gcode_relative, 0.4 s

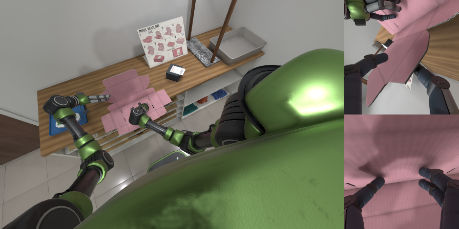R 588 -13 822, 68 16 -71, -13 99 10, 59, tips 0 -38 145, 12 37 146, -12 37 147. L 664 147 977, 10 -87 -49, 76 38 -52, 57, tips 0 21 151, 12 -31 147, -12 -76 146. Base. Camera 85 -28 1594, 38 -21 -90, -48 -87 0

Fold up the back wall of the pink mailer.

T1 G91 G1 X0.0 Y0.0 Z0.0 A0.0 B0.0 C0.0 S63.4
T2 G91 G1 X-1.6 Y-13.5 Z-61.8 A1.7 B-9.7 C-0.1 S56.1
